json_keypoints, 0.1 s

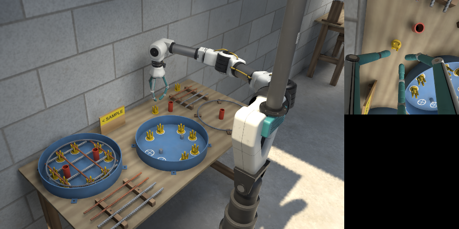R 708 -223 118, -1 1 -100, -97 24 1, 34, tips 0 -38 199, 14 8 199, -13 8 200. Base. Camera -311 902 1073, 51 -64 -57, -76 -65 4
{"arm": {"points": [709.5, -224.3, 237.6, 734.0, -229.9, 117.2, 682.0, -216.8, 118.0], "thumb": [0.0, -38.1, 199.5], "index": [13.8, 8.2, 199.2], "middle": [-13.5, 7.7, 199.6]}, "base": [0.0, 0.0, 0.000]}

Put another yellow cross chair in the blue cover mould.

{"arm": {"points": [719.5, -234.8, 192.9, 746.4, -237.1, 73.0, 693.3, -232.0, 72.8], "thumb": [0.0, -38.8, 199.7], "index": [13.7, 8.1, 199.3], "middle": [-13.4, 7.7, 199.6]}, "base": [0.1, 0.0, 0.000]}
